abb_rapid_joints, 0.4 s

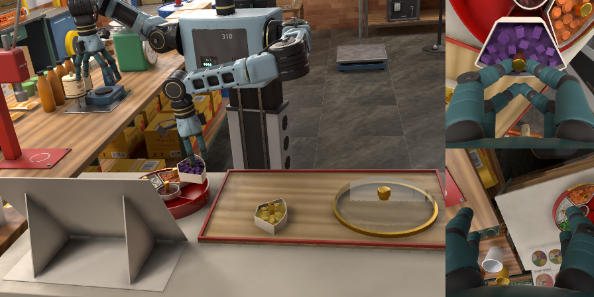R joints 4 118 18 121 -55 93 125, 351 -320 330, 0 0 -100, 0 100 0, 112, tips 19 -66 131, 19 66 131, -19 66 131, -19 -66 131. L joints 93 24 -100 100 -86 87 -66, 419 57 126, -7 10 -99, -79 -62 -1, 8, tips 18 11 129, 19 -13 130, -19 -4 129, -19 5 130. Torso joints 714. Base. Camera 1523 803 751, -78 -47 -42, -46 88 -12
T_ROB_R: MoveAbsJ [4.1,117.9,17.8,120.7,-54.9,92.9,125.1], vmax, fine, tool0;
T_ROB_R: g_MoveTo 111.7;
T_ROB_R: Set_thumb [18.6,-65.8,131.2];
T_ROB_R: Set_index [18.6,65.7,131.2];
T_ROB_R: Set_middle [-18.6,65.7,131.2];
T_ROB_R: Set_ring [-18.6,-65.7,131.2];
T_ROB_L: MoveAbsJ [93.4,23.7,-100.0,100.1,-85.9,87.5,-66.1], vmax, fine, tool0;
T_ROB_L: g_MoveTo 8.1;
T_ROB_L: Set_thumb [18.4,11.2,129.3];
T_ROB_L: Set_index [18.6,-13.1,130.0];
T_ROB_L: Set_middle [-18.6,-4.0,129.1];
T_ROB_L: Set_ring [-18.6,5.0,129.6];
Set_torso [714.1];
Set_base [0.0,0.0,0.0];

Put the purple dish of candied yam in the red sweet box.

T_ROB_L: MoveAbsJ [90.8,22.2,-102.1,99.7,-89.2,85.0,-70.8], vmax, fine, tool0;
T_ROB_L: g_MoveTo 0.0;
T_ROB_L: Set_thumb [18.4,-15.8,113.3];
T_ROB_L: Set_index [19.6,29.9,94.0];
T_ROB_L: Set_middle [-18.6,34.0,95.1];
T_ROB_L: Set_ring [-18.6,-33.9,94.6];
